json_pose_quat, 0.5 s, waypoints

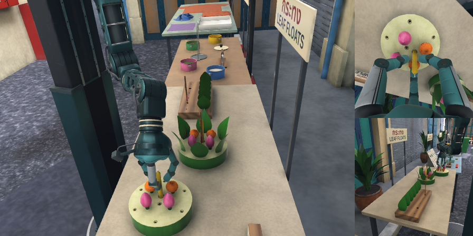R 365 -283 111, 1 2 -100, -31 95 2, 26, tips 0 -21 152, 18 11 153, -18 11 152. Base. Camera 690 -760 629, -40 77 -50, 90 42 -8
{"arm": {"position": [0.365, -0.283, 0.111], "rotation": [0.005, -0.158, 0.987, 0.011], "gripper": 0.026, "thumb": [0.000, -0.021, 0.152], "index": [0.018, 0.011, 0.153], "middle": [-0.018, 0.011, 0.152]}, "base": [0.000, 0.000, 0.000]}

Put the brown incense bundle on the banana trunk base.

{"arm": {"position": [0.361, -0.248, 0.184], "rotation": [-0.007, -0.208, 0.978, 0.001], "gripper": 0.025, "index": [0.018, 0.010, 0.152], "middle": [-0.018, 0.010, 0.152]}}
